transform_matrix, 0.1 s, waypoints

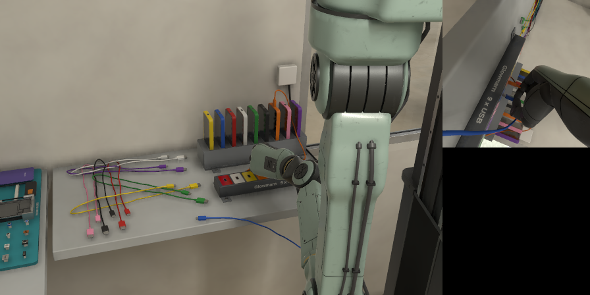R 119 -546 925, -27 -92 -29, 95 -29 4, 0, tips 22 49 130, 25 63 132, 8 54 75, -14 52 67. Camera 285 672 1612, -2 -88 -47, -100 2 -1
matrix: 0.120 0.955 -0.272 0.119 0.269 -0.295 -0.917 -0.546 -0.956 0.037 -0.292 0.925; gripper: 0.000; thumb: 0.022 0.049 0.130; index: 0.025 0.063 0.132; middle: 0.008 0.054 0.075; ring: -0.014 0.052 0.067

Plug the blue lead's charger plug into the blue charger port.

matrix: 0.115 0.955 -0.272 0.119 0.282 -0.294 -0.913 -0.547 -0.952 0.029 -0.303 0.932; thumb: 0.027 0.078 0.107; index: 0.032 0.034 0.108
